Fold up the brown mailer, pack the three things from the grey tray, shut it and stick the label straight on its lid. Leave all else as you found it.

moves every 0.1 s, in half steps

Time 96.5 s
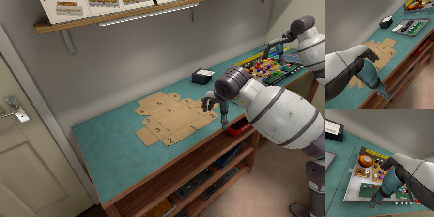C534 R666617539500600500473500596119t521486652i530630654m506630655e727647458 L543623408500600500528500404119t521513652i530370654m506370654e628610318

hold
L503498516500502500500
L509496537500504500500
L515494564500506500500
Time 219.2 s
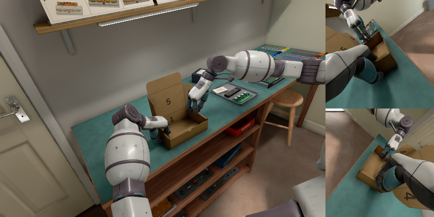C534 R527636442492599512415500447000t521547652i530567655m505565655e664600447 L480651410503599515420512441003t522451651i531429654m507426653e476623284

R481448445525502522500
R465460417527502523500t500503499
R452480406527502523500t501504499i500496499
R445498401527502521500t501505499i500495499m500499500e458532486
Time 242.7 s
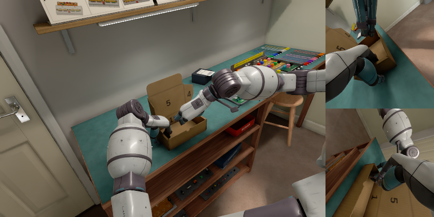C534 R509625412467582547415496448000t519552651i529563654m506561653e649609441 L479651409494599508419500441024t521464653i529419655m506419654e474620286

R556490585471500486500t503505498i503495499m499500500 Li501500500
R551492580470502482500t501497500i500501500m499502501
R543496571469502480500t500495500i499502500m499503501
R536498566469504480500i500502500m500502501
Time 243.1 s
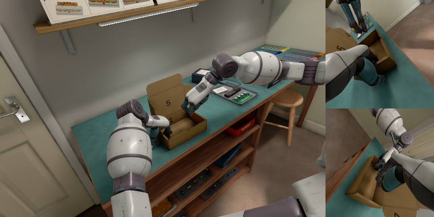C534 R520624427478593529414496449000t520549651i531564654m505563654e660601446 L479651409494599508420500441024t521464653i530419654m506419654e474620286

R535500562471506477500
R535500560473506477500t502512496i500492497m501496498
R528500549478506480500t504525490i499483492m501492495 Li499500501
R520502537483504485500t500492502i499503501m500502500
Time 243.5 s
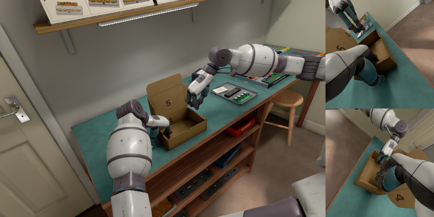C534 R527625438493599512412499453000t521553650i534561653m506561653e662596448 L479651409494599508419500441023t521464653i530420655m506419654e474620286

R510502520490502492500t500493503i498504502
R504502507t499493503m500503502
Rt500499501 Li500499500
Rt500502501
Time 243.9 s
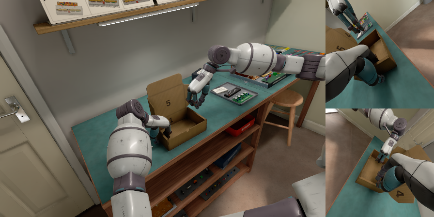C534 R528625439495600509411500454000t520546653i531566655m506565655e662596448 L479651409494599508419500441023t521464653i529420655m506419654e474620286

R501502504500502500500t501499500i500504500m500505500 L500502500t500502500i500498500m500499500
R519500513500508500500t501495500i499508500m500509500 L503486493502502498500t500505500i500493500m500496500
R542498524500518500500t501492500i499511500m500511500e551490500 L505462487505506495500t500508500i500489500m500492500
R569494537498528500500t500490500i499511500m500511500e581484498 L509434482504504491500t500508500
